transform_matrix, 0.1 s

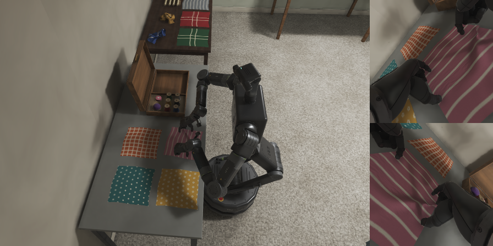R 385 -80 820, 0 0 -100, 99 14 0, 51, tips 15 1 124, 15 91 126, 6 44 74, -10 41 66, -21 39 60. L 403 112 819, -1 0 -100, -93 38 1, 51, tips 15 -2 124, 16 -92 125, 6 -43 74, -10 -40 66, -22 -39 59. Base. Camera 285 1045 2336, 6 -62 -78, -100 -7 -2
right matrix: -0.139 0.990 -0.005 0.385 0.990 0.139 0.002 -0.080 0.003 -0.004 -1.000 0.820; gripper: 0.051; thumb: 0.015 0.001 0.124; index: 0.015 0.091 0.126; middle: 0.006 0.044 0.074; ring: -0.010 0.041 0.066; little: -0.021 0.039 0.060
left matrix: -0.375 -0.927 -0.010 0.403 -0.927 0.375 0.004 0.112 -0.001 0.011 -1.000 0.819; gripper: 0.051; thumb: 0.015 -0.002 0.124; index: 0.016 -0.092 0.125; middle: 0.006 -0.043 0.074; ring: -0.010 -0.040 0.066; little: -0.022 -0.039 0.059
base: 0.000 0.000 0.000

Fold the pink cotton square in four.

right matrix: -0.139 0.990 -0.005 0.385 0.990 0.139 0.002 -0.079 0.003 -0.005 -1.000 0.818; little: -0.022 0.039 0.060
left matrix: -0.375 -0.927 -0.009 0.402 -0.927 0.375 0.004 0.112 -0.001 0.010 -1.000 0.817; thumb: 0.015 -0.001 0.124; little: -0.021 -0.039 0.059
